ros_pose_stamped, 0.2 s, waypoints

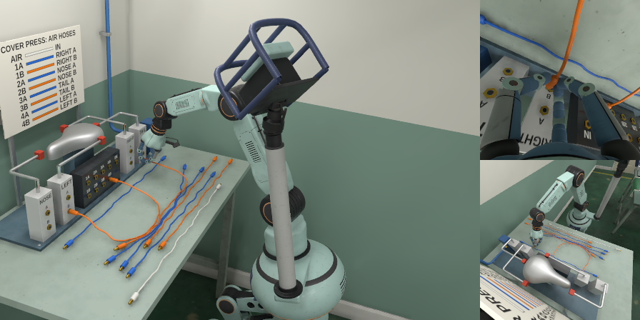R 571 -162 80, 36 -2 -93, 6 100 0, 7, tips 0 -24 146, 2 0 145, -7 1 148. Base. Camera -205 1296 919, 23 -87 -44, -95 -30 10
pose: {position: {x: 0.5707, y: -0.1617, z: 0.0799}, orientation: {x: 0.032, y: 0.983, z: -0.006, w: 0.182}}
gripper: {position: 0.0066}
thumb: {thumb_x: 0.0000, thumb_y: -0.0242, thumb_z: 0.1457}
index: {index_x: 0.0022, index_y: 0.0004, index_z: 0.1452}
middle: {middle_x: -0.0074, middle_y: 0.0009, middle_z: 0.1477}
base: {forward: 0.0000, left: 0.0000, turn_left: 0.000}

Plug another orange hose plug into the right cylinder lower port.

pose: {position: {x: 0.5822, y: -0.1499, z: 0.0519}, orientation: {x: 0.003, y: 0.983, z: 0.001, w: 0.181}}
gripper: {position: 0.0202}
thumb: {thumb_x: 0.0000, thumb_y: -0.0066, thumb_z: 0.1382}
index: {index_x: -0.0201, index_y: -0.0116, index_z: 0.1278}
middle: {middle_x: 0.0207, middle_y: -0.0123, middle_z: 0.1265}
base: {forward: 0.0006, left: 0.0001, turn_left: -0.001}
